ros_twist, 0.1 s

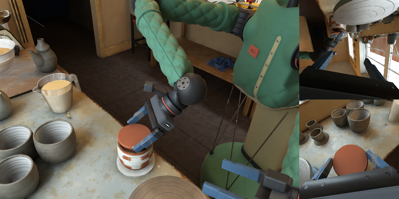R 830 213 123, 73 -17 -67, -21 -98 2, 101. L 754 489 221, 52 -84 -13, 83 47 30, 96. Base. Camera 1007 713 629, -33 -74 -58, -91 40 1

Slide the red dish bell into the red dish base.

right_twist: {linear: {x: -0.003, y: 0.008, z: -0.042}, angular: {x: 0.00, y: 0.00, z: 0.00}}
right_gripper: {position: 0.092}
left_twist: {linear: {x: 0.000, y: 0.000, z: 0.000}, angular: {x: 0.00, y: 0.00, z: 0.00}}
left_gripper: {position: 0.096}
cmd_vel: {linear: {x: 0.000, y: 0.000}, angular: {z: 0.00}}
